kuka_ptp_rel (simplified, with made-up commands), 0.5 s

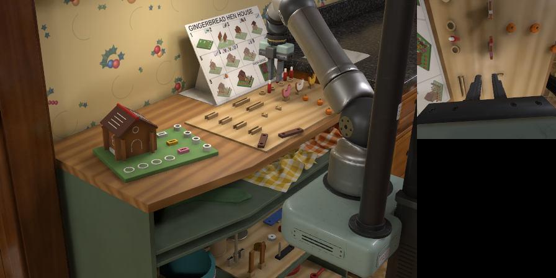R joints 24 55 -29 59 25 71 37, 572 -410 108, 0 0 -100, -100 -5 0, 22. Torso joints 533. Base. Camera -477 1139 748, 60 -68 -43, -75 -66 -1

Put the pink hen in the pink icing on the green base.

PTP_REL {A1 5.62, A2 5.58, A3 0.41, A4 -8.76, A5 0.93, A6 2.69, A7 0.32}
